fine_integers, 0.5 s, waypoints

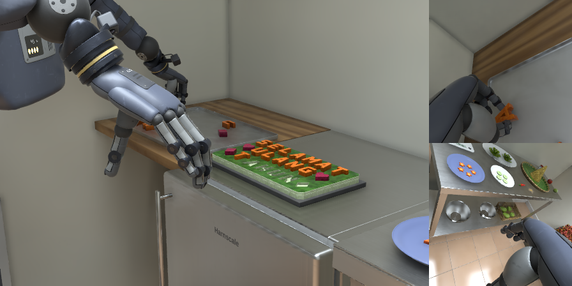R 473 -386 252, 0 0 -100, 100 0 0, 96, tips 15 -12 123, 21 106 124, 4 106 125, -13 107 122, -28 104 102. L 180 750 43, 0 0 -100, -49 -87 0, 8, tips 15 -29 124, 15 -62 126, 6 -44 70, -10 -40 62, -21 -39 56. Base. Camera 696 -1068 510, -20 93 -30, 98 21 -2
47285,-38608,25182,22216,22205,4,9600,1494,-1205,12306,2111,10566,12424,395,10633,12532,-1254,10669,12162,-2815,10436,10223,18040,75036,4334,-30374,7871,53,836,1496,-2949,12399,1527,-6203,12553,625,-4366,7010,-986,-4026,6215,-2148,-3939,5630,0,0,0

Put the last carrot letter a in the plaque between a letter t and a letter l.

47304,-38674,25150,22211,22212,12,9600,1492,-1200,12307,2112,10562,12425,393,10631,12533,-1256,10666,12164,-2816,10434,10224,23573,66642,7842,-28372,13503,45,0,1511,-3366,12313,1627,-5705,12353,621,-4355,6858,-978,-4194,6021,-2097,-4018,5456,-33,6,7
